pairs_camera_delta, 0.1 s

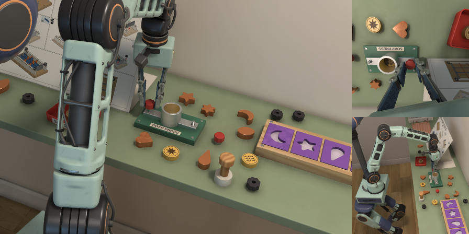R -68 -48 1326, -9 77 63, -99 -13 2, 27. Camera 1794, 9 -78 -62

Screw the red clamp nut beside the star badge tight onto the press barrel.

position x=+0 y=+3 z=+1 rotation rx=-1.3 ry=+6.2 rz=+4.9 grip=-27
